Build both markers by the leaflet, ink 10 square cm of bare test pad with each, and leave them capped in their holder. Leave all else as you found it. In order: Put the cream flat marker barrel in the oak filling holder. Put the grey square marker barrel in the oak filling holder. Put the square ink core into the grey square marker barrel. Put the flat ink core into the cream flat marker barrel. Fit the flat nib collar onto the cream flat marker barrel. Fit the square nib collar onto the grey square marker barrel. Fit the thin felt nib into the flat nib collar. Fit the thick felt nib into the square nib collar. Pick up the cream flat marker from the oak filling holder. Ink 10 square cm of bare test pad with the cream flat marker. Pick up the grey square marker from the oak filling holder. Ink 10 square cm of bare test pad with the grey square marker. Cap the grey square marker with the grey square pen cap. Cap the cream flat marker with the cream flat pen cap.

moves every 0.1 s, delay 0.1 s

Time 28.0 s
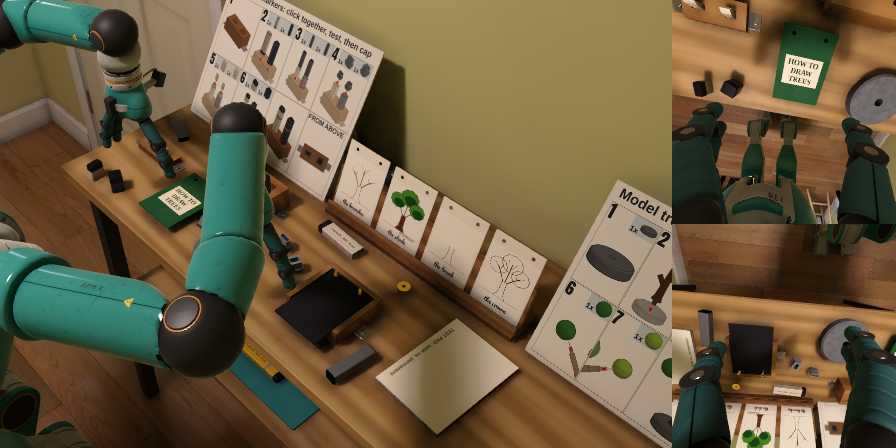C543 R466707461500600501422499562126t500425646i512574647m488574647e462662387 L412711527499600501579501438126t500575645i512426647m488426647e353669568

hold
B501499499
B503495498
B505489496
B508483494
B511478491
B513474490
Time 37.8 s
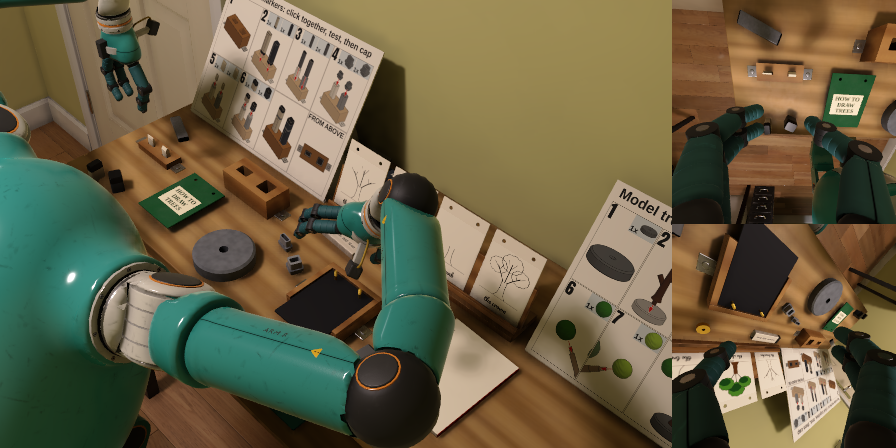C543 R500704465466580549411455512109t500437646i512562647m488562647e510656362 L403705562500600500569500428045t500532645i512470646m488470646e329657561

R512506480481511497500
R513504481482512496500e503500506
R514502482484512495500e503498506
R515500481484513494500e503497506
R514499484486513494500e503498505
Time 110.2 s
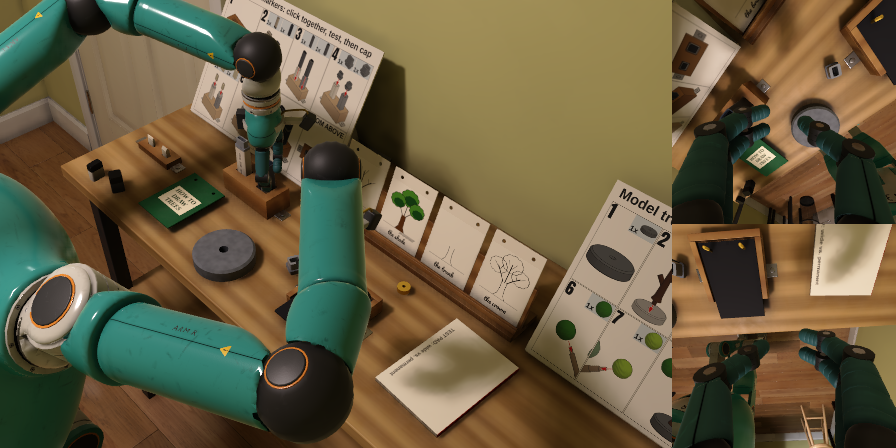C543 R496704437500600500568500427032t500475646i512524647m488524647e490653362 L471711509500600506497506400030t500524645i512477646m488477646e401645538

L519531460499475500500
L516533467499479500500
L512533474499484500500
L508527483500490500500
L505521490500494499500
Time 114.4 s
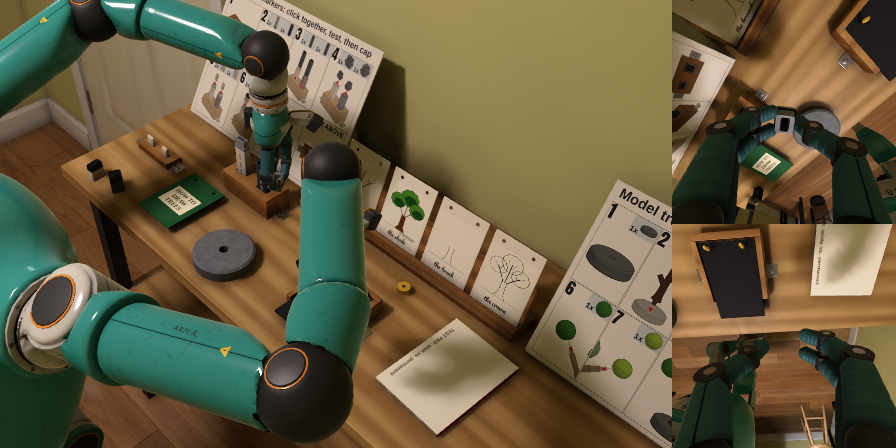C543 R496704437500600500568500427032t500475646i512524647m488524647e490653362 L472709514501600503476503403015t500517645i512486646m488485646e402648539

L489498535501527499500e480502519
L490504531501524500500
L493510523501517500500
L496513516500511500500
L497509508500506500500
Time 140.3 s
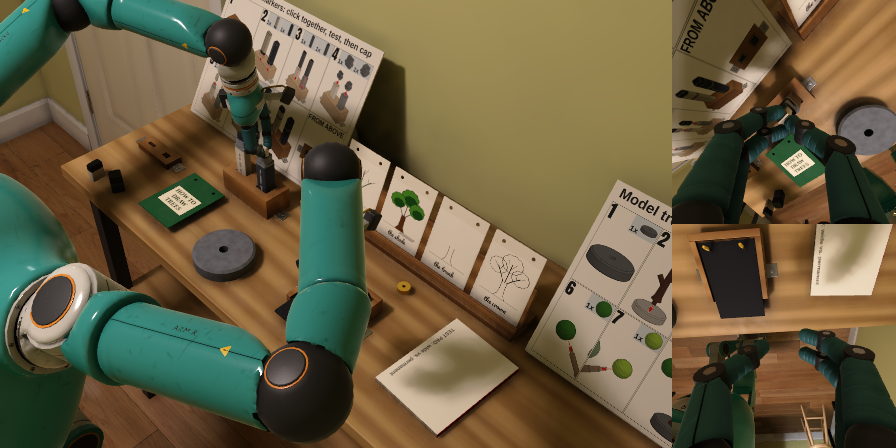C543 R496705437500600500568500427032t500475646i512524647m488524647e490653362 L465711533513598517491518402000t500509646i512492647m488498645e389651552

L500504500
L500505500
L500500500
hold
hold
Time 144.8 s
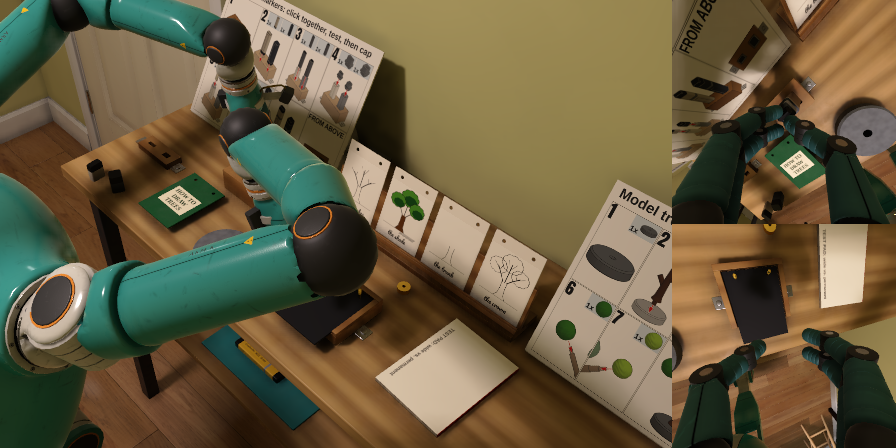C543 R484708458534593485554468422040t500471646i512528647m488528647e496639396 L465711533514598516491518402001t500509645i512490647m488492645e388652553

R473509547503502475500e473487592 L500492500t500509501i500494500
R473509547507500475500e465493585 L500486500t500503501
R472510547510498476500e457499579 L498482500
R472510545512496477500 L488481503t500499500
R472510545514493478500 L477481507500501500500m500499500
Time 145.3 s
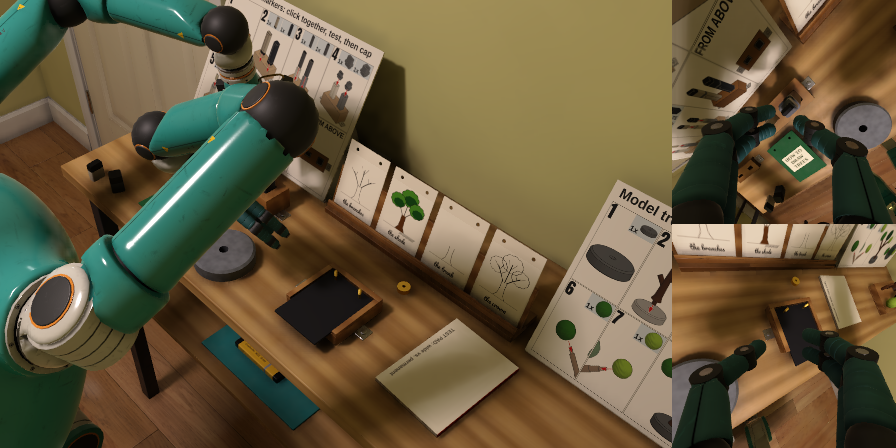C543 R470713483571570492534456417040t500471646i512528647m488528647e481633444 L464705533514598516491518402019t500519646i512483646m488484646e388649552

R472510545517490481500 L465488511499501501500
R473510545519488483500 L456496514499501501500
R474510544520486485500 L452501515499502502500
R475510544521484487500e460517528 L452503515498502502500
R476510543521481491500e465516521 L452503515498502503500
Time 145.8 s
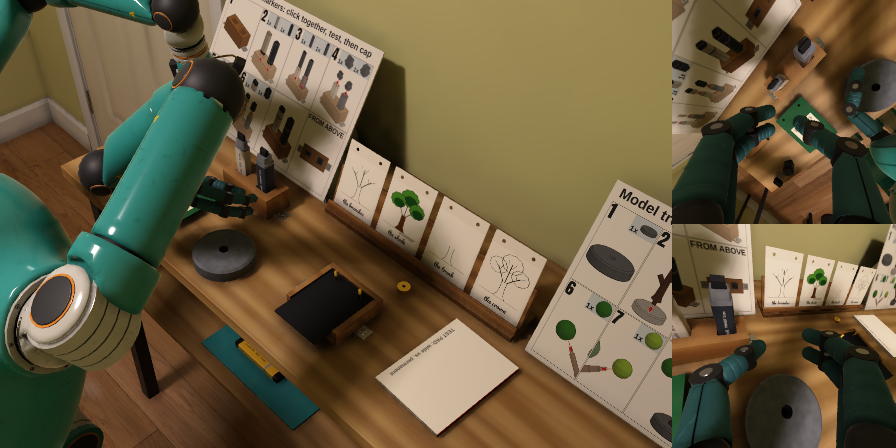C543 R456718509588539527539473412040t500471646i512528647m488528647e457642470 L442701539513598515488516402019t500519646i512483647m488483646e369647560

R477510541520480494500 L452503515498503503500
R481511539518480497500 L453503515498503503500e451502506
R486511536516482499500 L453503515497503503500e451501502
R494510528511486500500 L453503515497504504500
R500509520507491500500 L452504516497504504500
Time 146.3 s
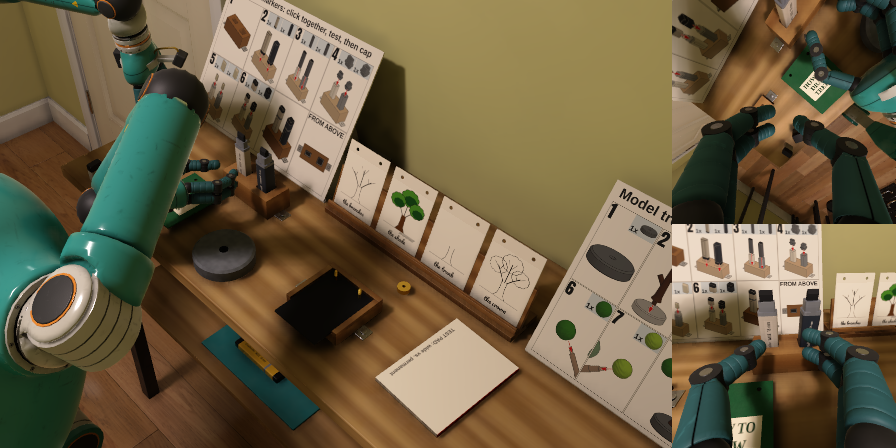C543 R446723531575517564565497424040t500471646i512528647m488528647e443651479 L416702547509599510482511402019t500519646i512483647m488483646e343649565

R502505511503495500500 L453503516496504504500
L452503515496505505500
L456502513497505504500
L461502512497504504500
L470502510497503503500
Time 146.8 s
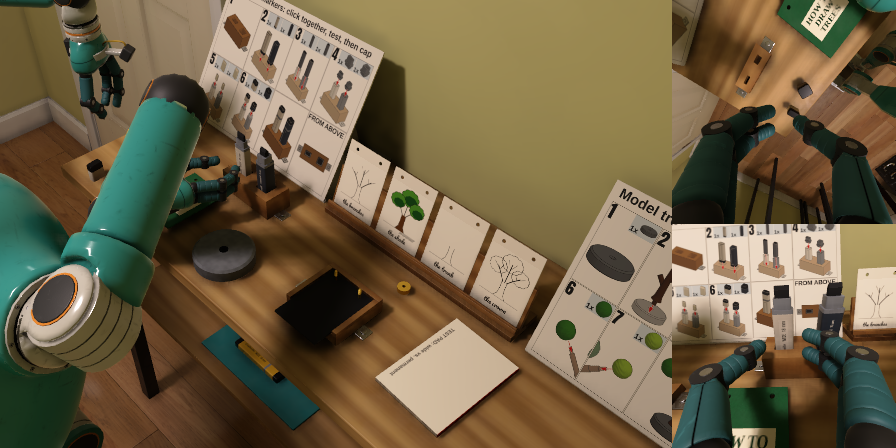C543 R446725535571514569570500429040t500471646i512528647m488528647e443654480 L391704555503600503473503404019t500519646i512483647m488483646e317653561

L479502508498502502500
L489500504
L497500501500501501500
hold
hold
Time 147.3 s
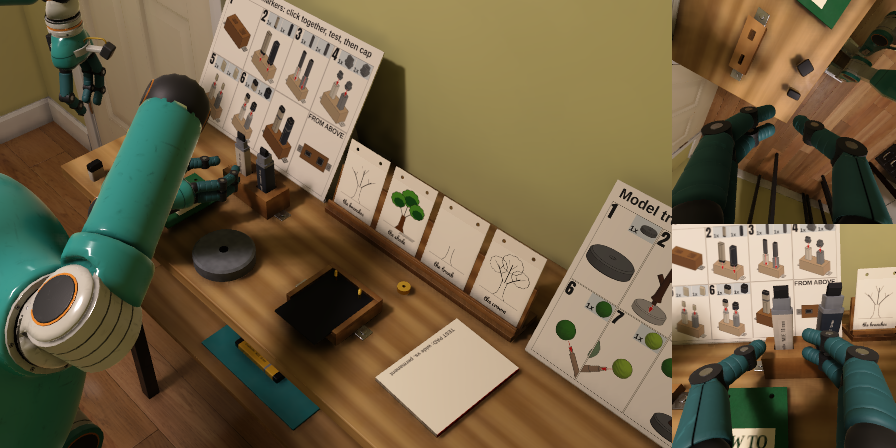C543 R446725535571514569570500429040t500471646i512528647m488528647e443654480 L383704557500600500470500405019t500519646i512483647m488483646e309654558

R504501504
R507502508
R510503511
R512504512500500501500
R512503512
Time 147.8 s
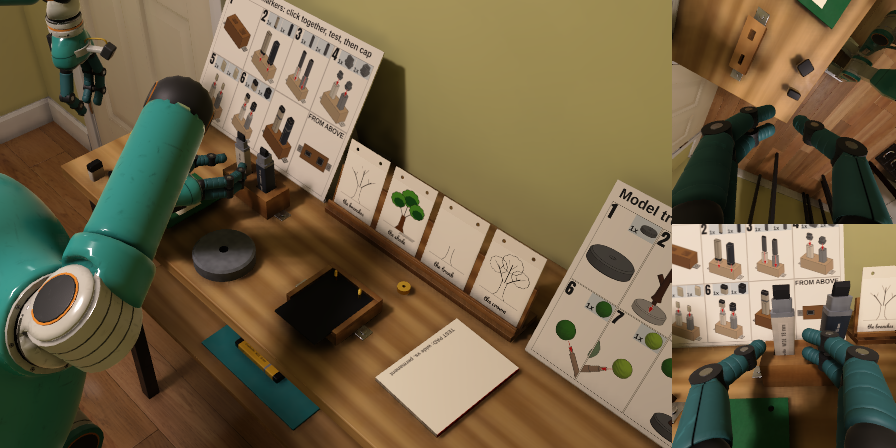C543 R450726539571514569570500428040t500471646i512528647m488528647e445655480 L383704557500600500470500405019t500519646i512483647m488483646e309654558

R510502510t500504500i500496500m500496500
R507501507t500505500i500495500m500495500
R504501504t500505500i500495500m500495500
Rt500505500i500495500m500495500
Rt500505500i500495500m500495500
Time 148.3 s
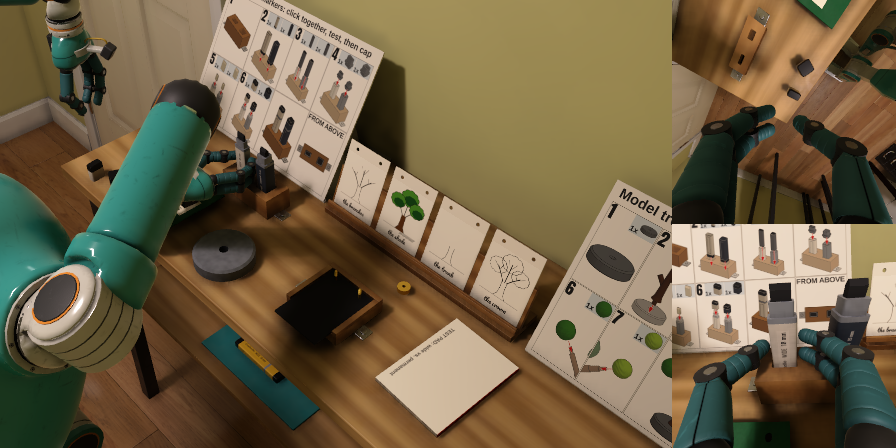C543 R454727542571514569570501428030t500476646i512523647m488524647e446656479 L383704557500600500470500405019t500519646i512483647m488483646e309654558

R500500500t500505500i500495500m500495500
Rt500501500i500499500m500495500
Rt500511496i500492497m500492497
Rt500523489i500483493m500483493
Rt500532483i500476489m500477489
Ri500477490m500477490
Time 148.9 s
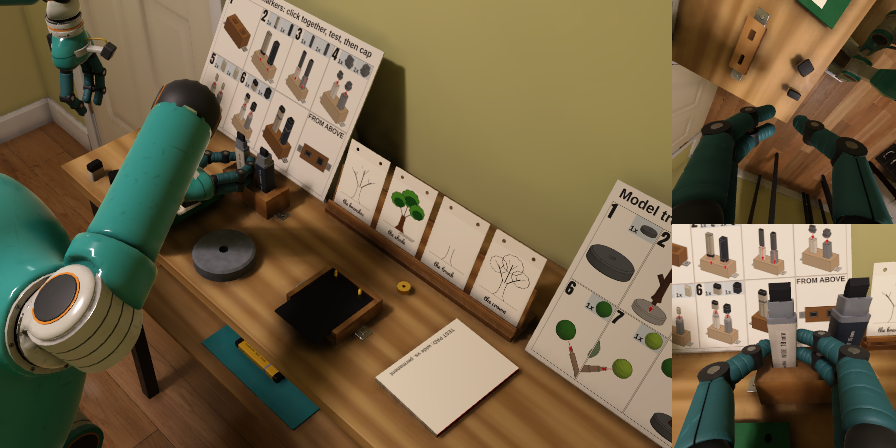C543 R454727542571515569570501429023t500480645i512519646m488519646e446656479 L383704557500600500470500405019t500519646i512483647m488483646e309654558

hold
R500498500i500477491m500477490
R500493500t500529485
R499487500
R499483500
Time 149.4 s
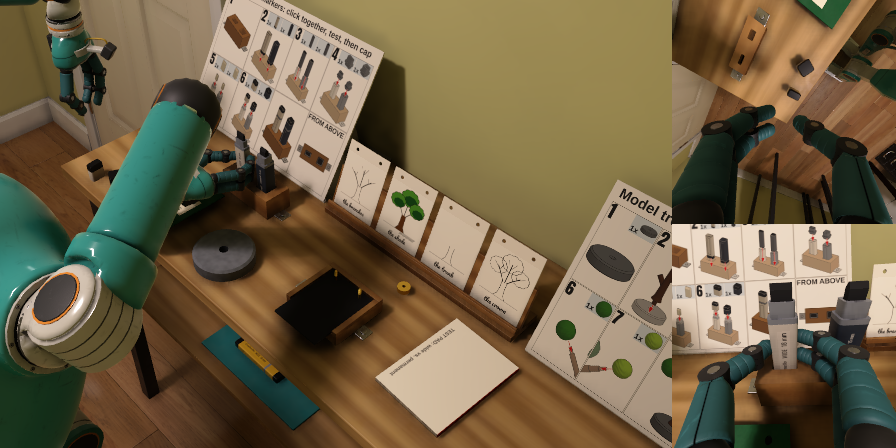C543 R454726543571515569570501428022t500481645i512519646m488519646e447655479 L383704558500600500470500405019t500519646i512483647m488483646e309654558

R500479499
R500476499
R501474497499502502500e501476490
R503472489497506507500
R504474479494510514500
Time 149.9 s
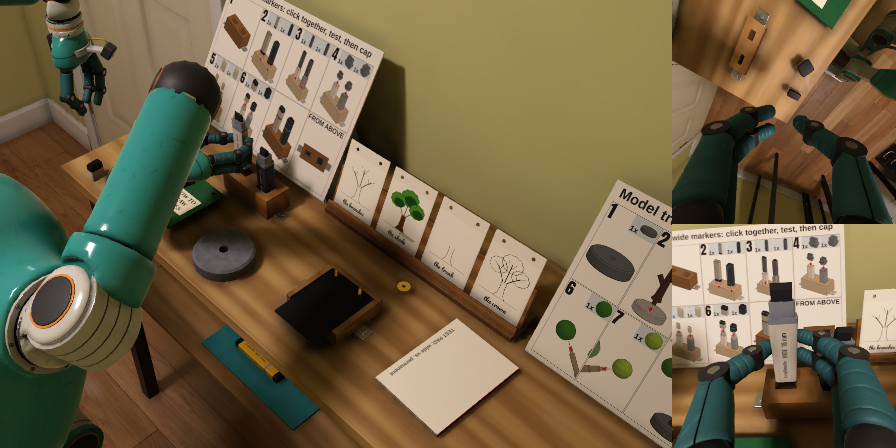C543 R454714542571516568569501428022t500481645i512519646m488519646e448645475 L383704557500600500470500405019t500519646i512483647m488483646e309654558

R506480471492514520500e534480474
R509486467490516523500e541488472
R512491467489517524500
R513493467489517525500
R513495467489516525500
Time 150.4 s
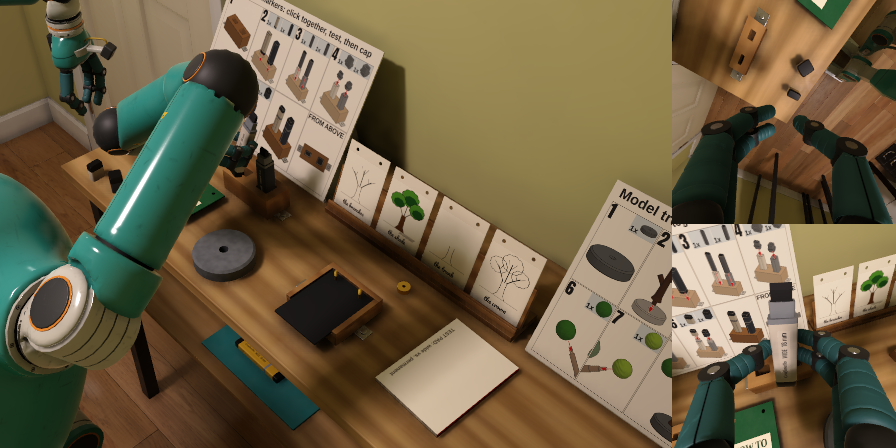C543 R457705526573551545547510412022t500481645i512519646m488519646e464634461 L383704557500600500470500405019t500519646i512483647m488483646e309654558

R515495468490516525500
R516496468490516526500
R516497468490515526500
R518497468490515526500
R519498468491515526500
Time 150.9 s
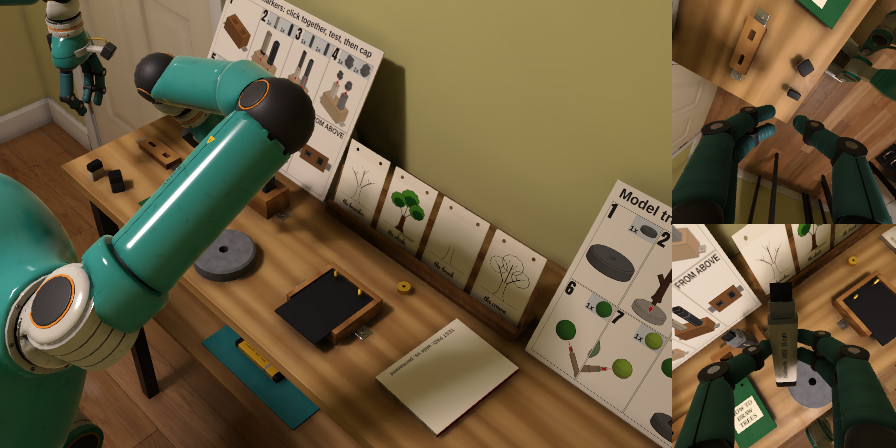C543 R464703508548586514516507402022t500481645i512519646m488519646e482634443 L383704557500600500470500405019t500519646i512483647m488483646e309654558

R520498468492515527500e526512461
R520499468493515527500e524514460
R521500467494515526500e522517460
R523501466496515527500e520520459
R524502466497515527500e517521455
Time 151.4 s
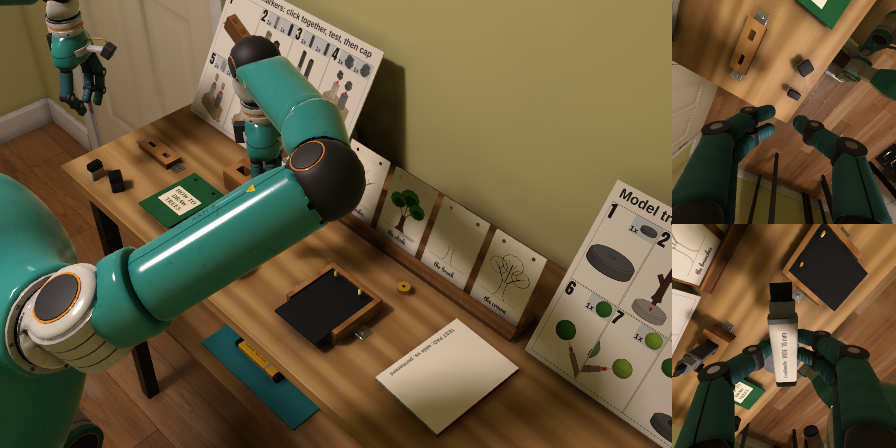C543 R474702490501600494487494401022t500481645i512519646m488519646e495641422 L383704558500600500470500405019t500519646i512483647m488483646e309654558

R525503465499516526500e513521455
R526504465500517525500e509520454
R528505463502518525500e505519453
R530506462504519524500
R532507462506520522500
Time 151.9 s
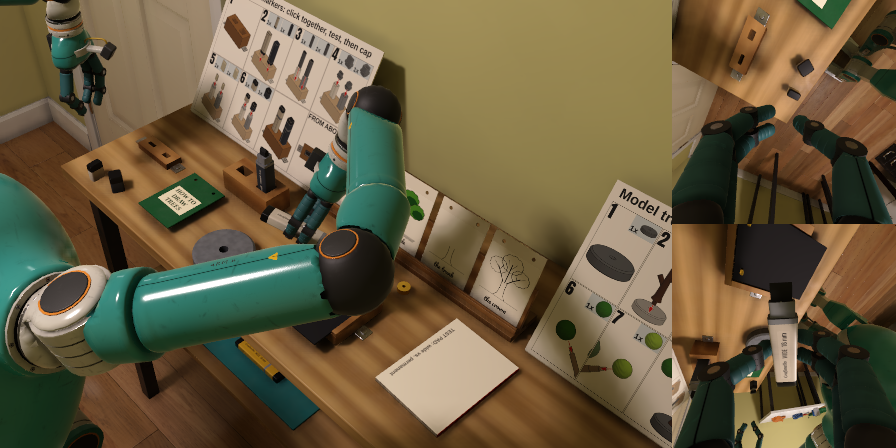C543 R487703471453588502463482409022t500481645i512519646m488519646e502652396 L383704558500600500470500405019t500519646i512483647m488483646e309654558

R534508460508521521500
R535509459510522518500
R537511459511522515500
R539512459513522512500
R539513461514522507500
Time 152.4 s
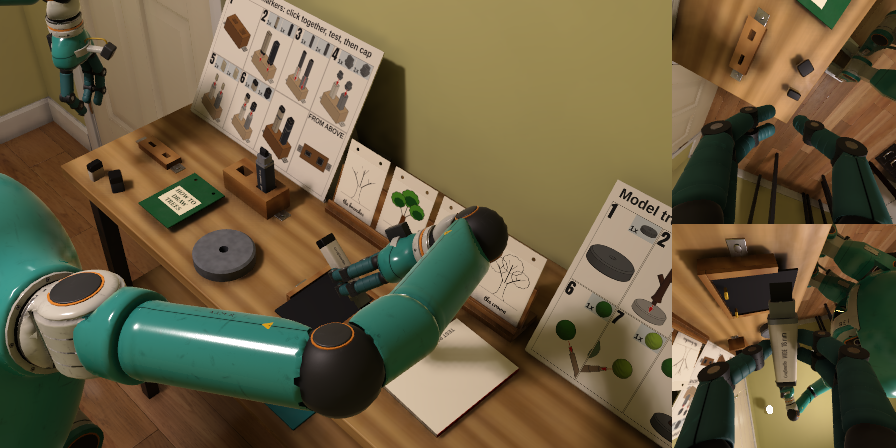C543 R505707451432563538438478425022t500481645i512519646m488519646e497660371 L383704557500600500470500405019t500519646i512483647m488483646e309654558

R540513462514521503500
R540514464514519500500
R539516468513516498500 L500500500
R535520473512513496500
R528522480509510496500
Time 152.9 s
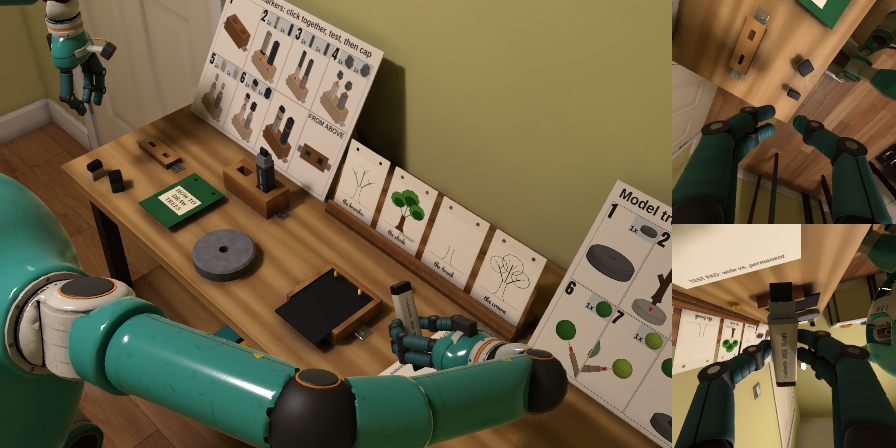C543 R528714431450543575415491448022t500481645i512519646m488519646e492663361 L383704557500600500470500405019t500519646i512483647m488483646e309654558

R518521487506507497500
R510517493503504498500
R504509498
hold
hold
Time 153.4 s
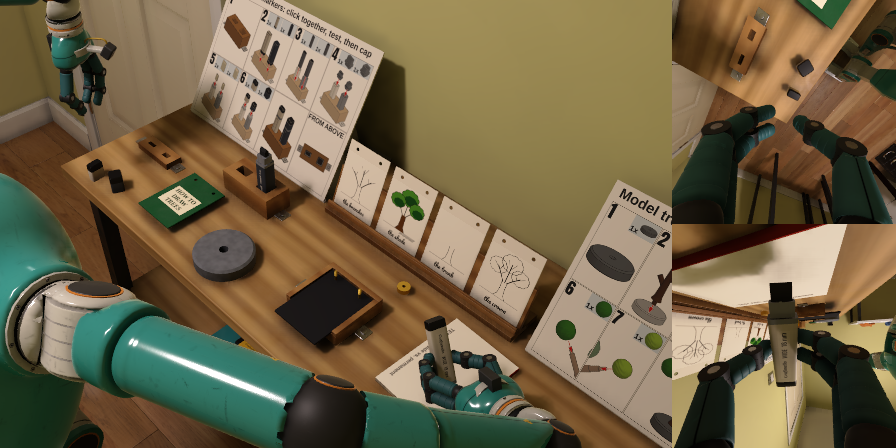C543 R537723425461537584409500458022t500481645i512519646m488519646e494668363 L383704557500600500470500405019t500519646i512483647m488483646e309654558

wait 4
R499500500
hold
hold
R502502501501500500500e503501505
R503505502502499500500t500529486i500476490m500476489e505503509
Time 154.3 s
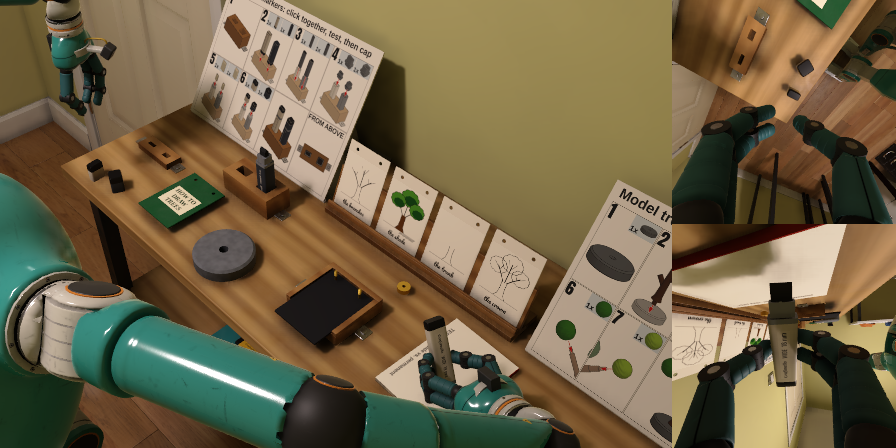C543 R537723425461538584409500458022t500481645i512519646m488519646e494667363 L383704557500600500470500405019t500519646i512483647m488483646e309654558

R504505503502499500500
R504506502
R502507501501500500500
R501507500
R500506500
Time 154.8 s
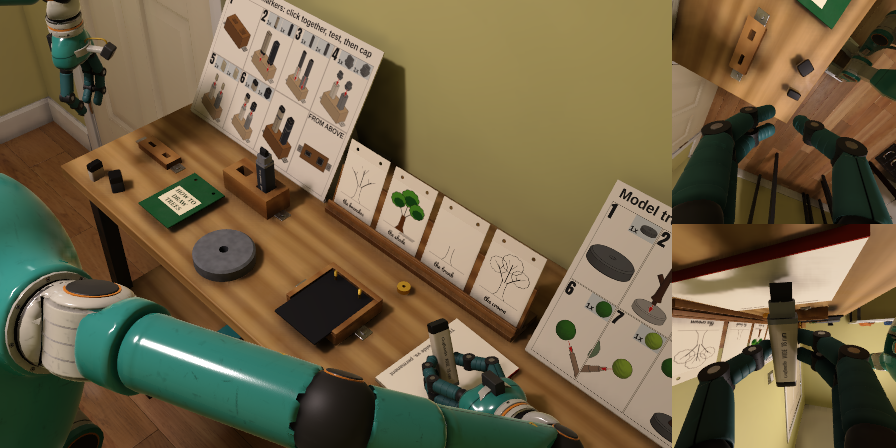C543 R538726426460535584410501457022t500481645i512519646m488519646e497670367 L383704557500600500470500405019t500519646i512483647m488483646e309654558

R500504501
R499503503
R497502506
R495501510
R494500514
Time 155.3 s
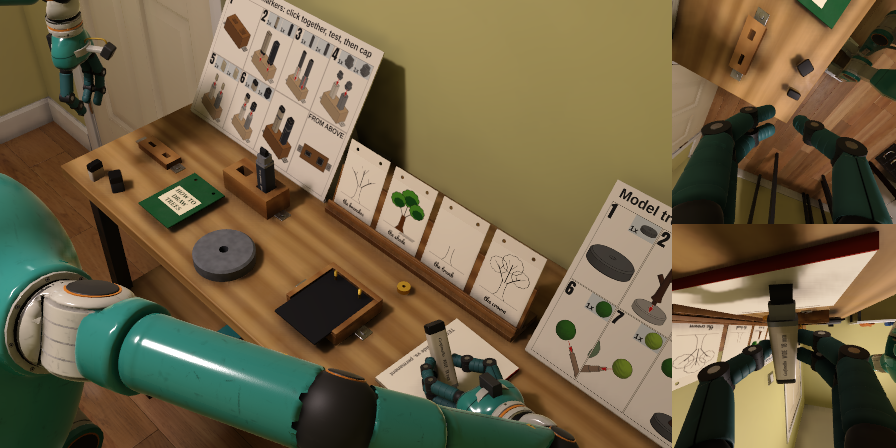C543 R538728428460535585410501457021t500481645i512519646m488519646e497671367 L383704557500600500470500405019t500519646i512483647m488483646e309654558

R493500517
R492501518
R492501518
R492500517
R492500517
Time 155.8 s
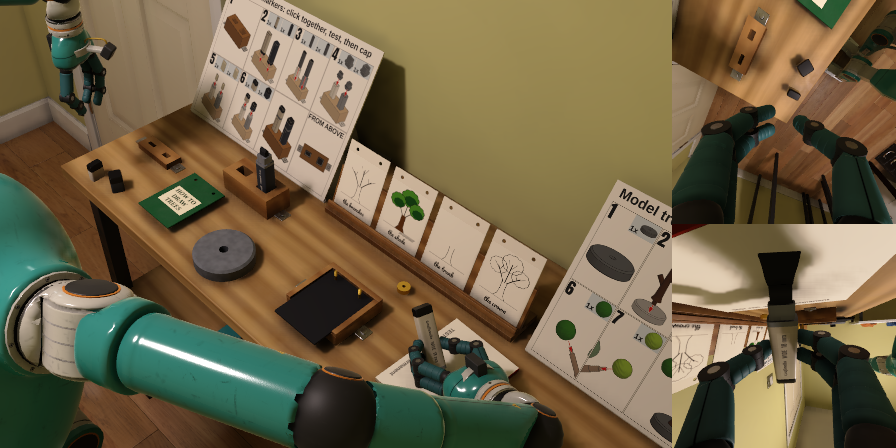C543 R534728436460536584410501457021t500481645i512519646m488519646e497669367 L383704557500600500470500405019t500519646i512483647m488483646e309654558

R492501516
R494501514
R495500510
R497500506
hold
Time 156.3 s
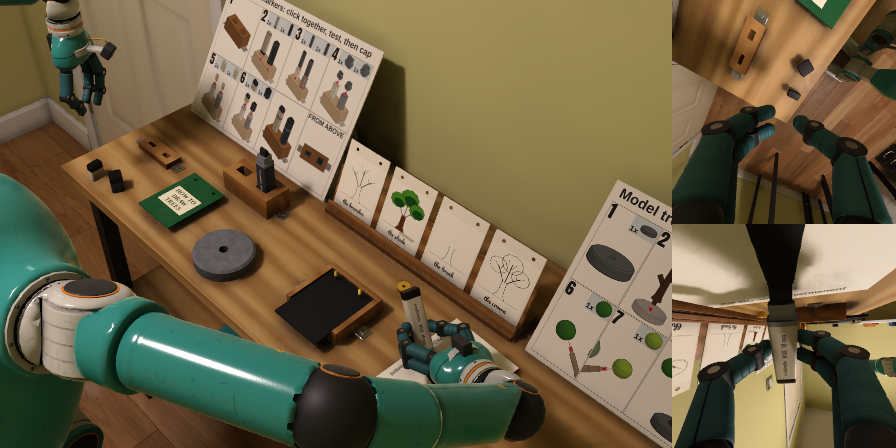C543 R530728444460536584410501457021t500481645i512519646m488519646e496668367 L383704557500600500470500405019t500519646i512483647m488483646e309654558

hold
R500494501
R499486501500499501500
R495475503498496501500
R488469506495491501500
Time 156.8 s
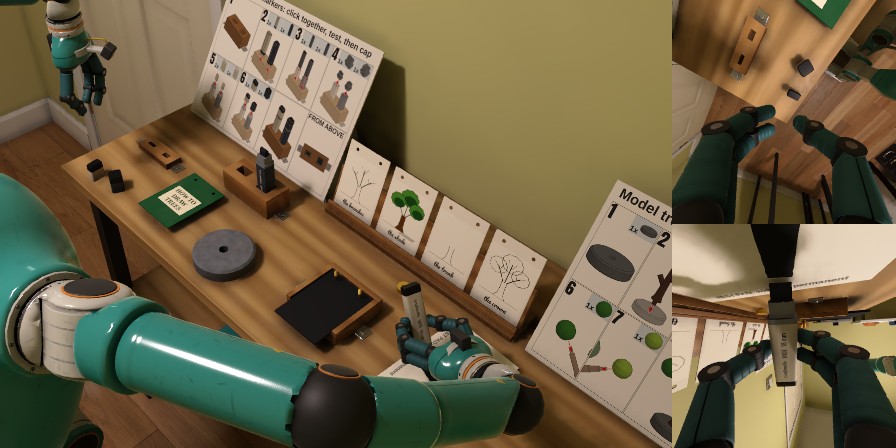C543 R530725445459535584410501456021t500481645i512519646m488519646e496667366 L383704557500600500470500405019t500519646i512483647m488483646e309654558

R478471512491483502500
R470476518486477503500
R468482522484475501500e512493530
R467486523483474498500
R468487524483474496500
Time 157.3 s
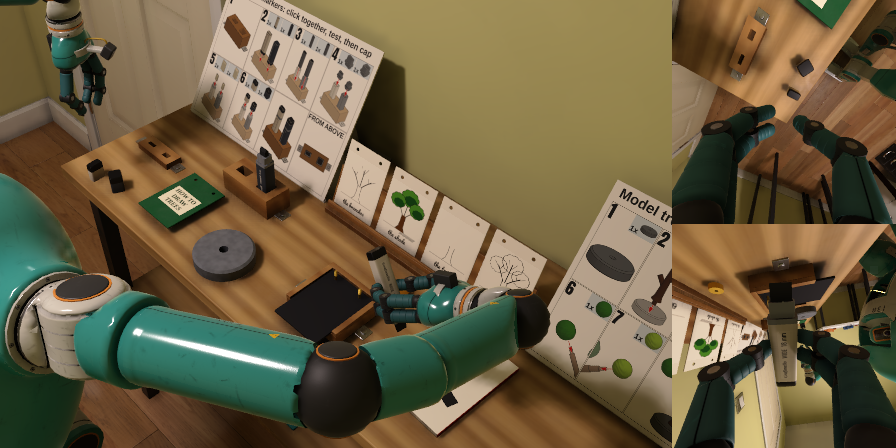C543 R517712451435548559428487431021t500481645i512519646m488519646e498663372 L383704557500600500470500405019t500519646i512483647m488483646e309654558

R468488525483475494500
R469490525484476491500
R469490526485476488500
R470491527486477486500e500482549
R471492527487478484500
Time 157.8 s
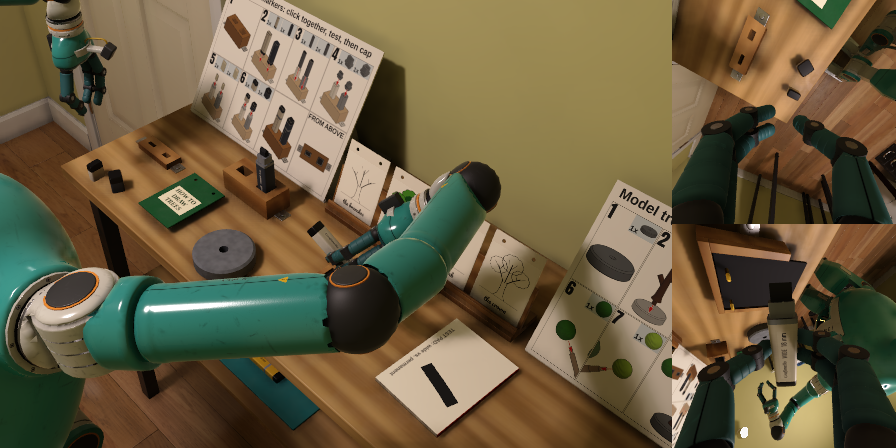C543 R499706463428569507462470412021t500481645i512519646m488519646e503658395 L383704557500600500470500405019t500519646i512483647m488483646e309654558

R471492527488479482500
R471493528490479480500
R472494528492480478500
R473495528494481477500
R473496527495481476500e475477544
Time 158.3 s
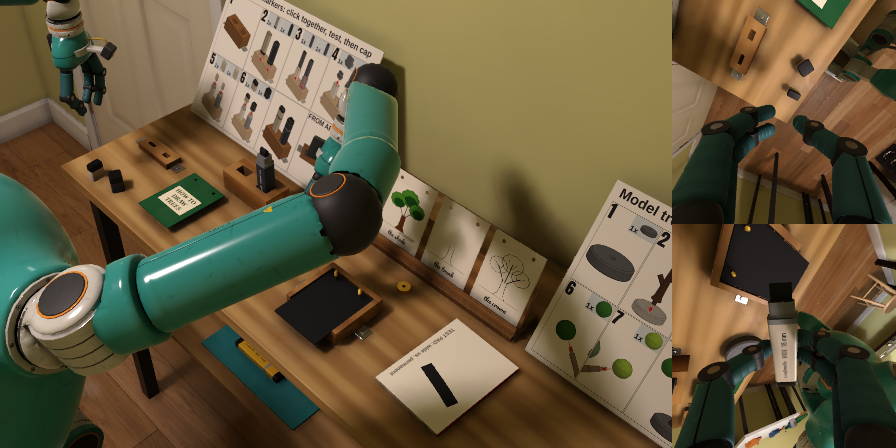C543 R484703477462587468485460410021t500481645i512519646m488519646e498647422 L383704557500600500470500405019t500519646i512483647m488483646e309654558

R474497527497482476500e472478542
R476497527500483476500e470480538
R476498527502483475500
R477499527504483475500
R478500528506483475500
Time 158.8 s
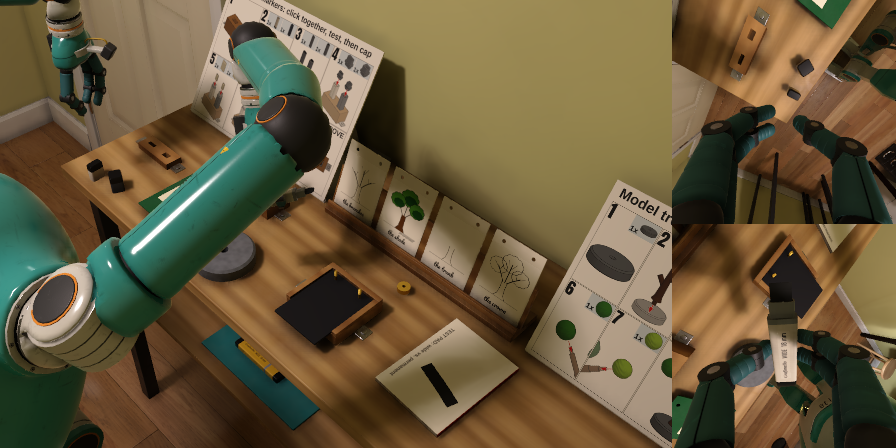C543 R472702492517590460497460408021t500481645i512519646m488519646e483636444 L383704557500600500470500405019t500519646i512483647m488483646e309654558

R480501527508483476500
R480502527509483477500
R481503527511482477500
R482504528513482478500
R484504528514481480500
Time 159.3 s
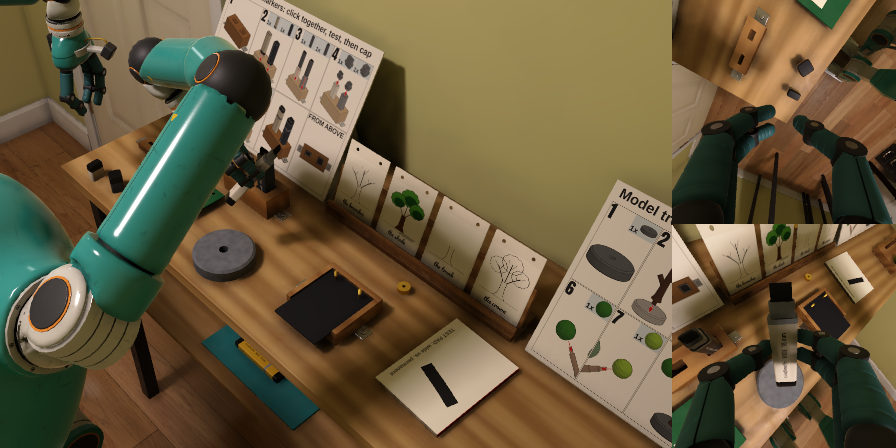C543 R462702507565575486511472405021t500481645i512519646m488519646e465631458 L383704557500600500470500405019t500519646i512483647m488483646e309654558

R485505527514481481500e469497515
R486505527515481482500
R486506529516480483500
R488508530516478484500e489517516
R490509530516478486500e495520515
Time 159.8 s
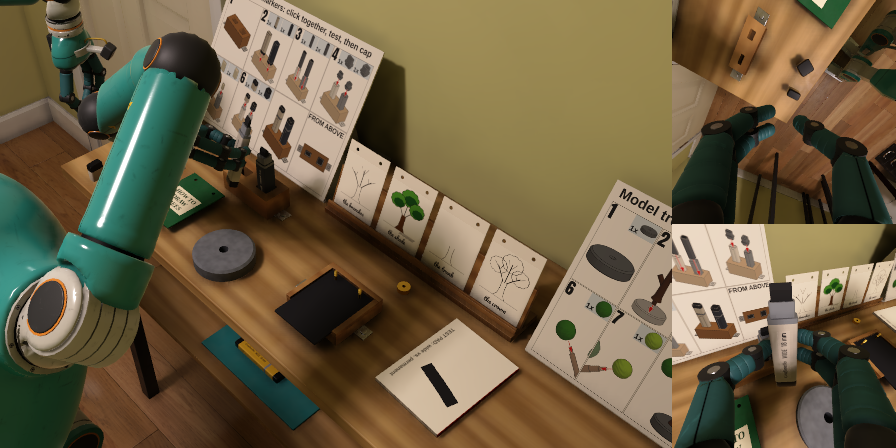C543 R455704523584545530538490408021t500481645i512519646m488519646e449631467 L383704557500600500470500405019t500519646i512483647m488483646e309654558

R494513530515479488500
R498515528513482490500
R501517522509487494500
R504515516505492497500
R504509509502496498500
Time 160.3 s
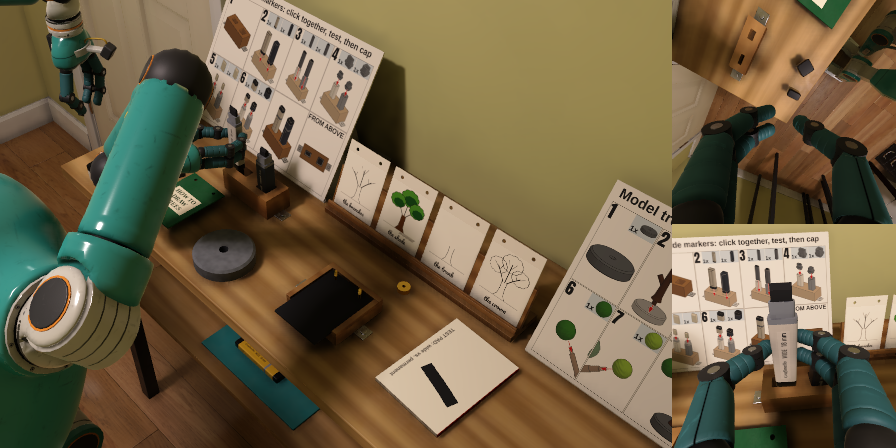C543 R452711539574517565566500425021t500481645i512519646m488519646e446642474 L383704557500600500470500405019t500519646i512483647m488483646e309654558

R502503503
hold
hold
hold
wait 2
R501501501500501500500
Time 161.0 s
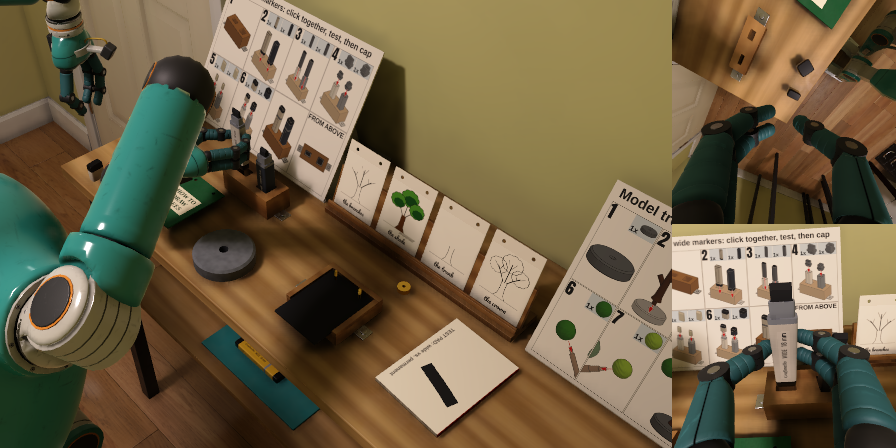C543 R453713542572515568569500427021t500481645i512519646m488519646e446644475 L383704557500600500470500405019t500519646i512483647m488483646e309654558

R502503502500502501500
R501505502
R500505501
R500505500
R501505501t500528486m500475488
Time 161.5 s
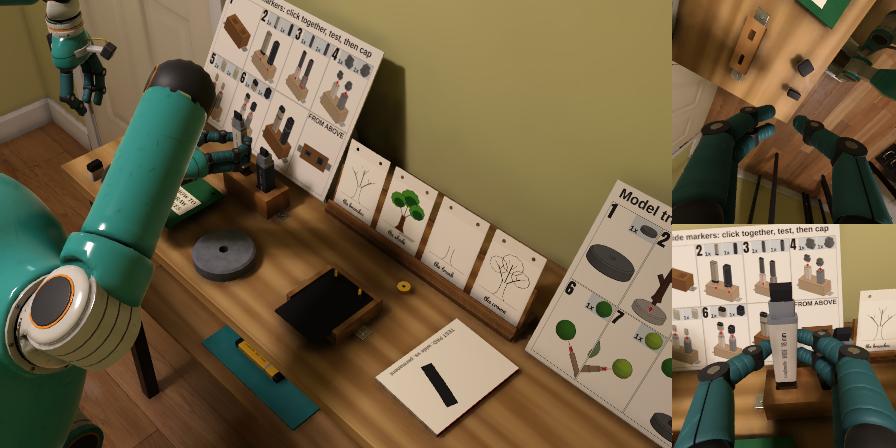C543 R453715542573515567567501426021t500481645i512519646m488519646e446646476 L383704557500600500470500405019t500519646i512483647m488483646e309654558

R502505502
R502505502
R501505501
R500505499
R499505499
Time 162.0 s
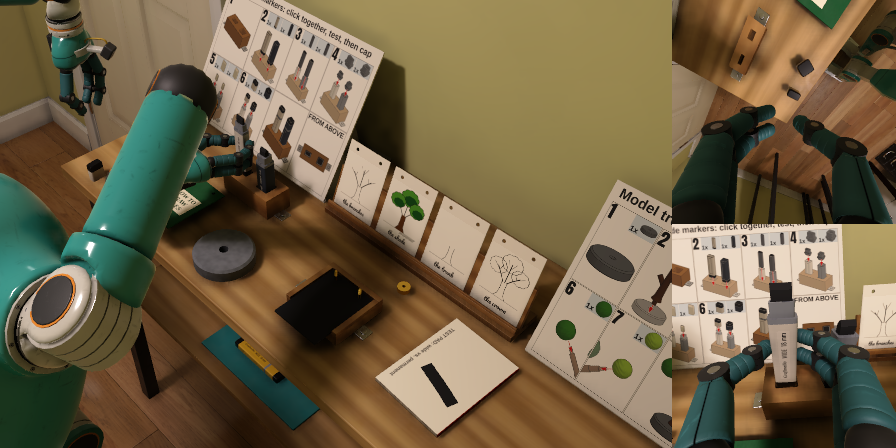C543 R454718543573515567567501426021t500480645i512519646m488519646e446648477 L383704557500600500470500405019t500519646i512483647m488483646e309654558

R499506499
R500506500
R500506500
R500506500
R500505500
